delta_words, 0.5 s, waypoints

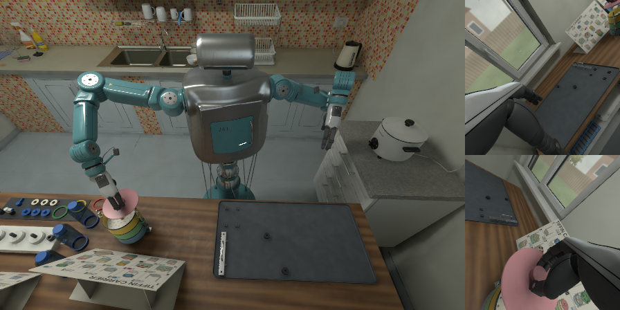R -444 721 414, 1 100 -1, 54 -1 -84, 28, tips 15 24 124, 21 67 125, 4 68 125. L 376 589 632, 0 100 0, 24 0 97, 96, tips 15 12 123, 21 -106 124, 4 -106 125. Base. Camera 991, 0 74 67, 100 0 0

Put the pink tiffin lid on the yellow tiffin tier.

R left 40 down 34 near 5 cw 2 tipleft 1 close 15t502518495i499487496m500493498 L right 0 B500500500
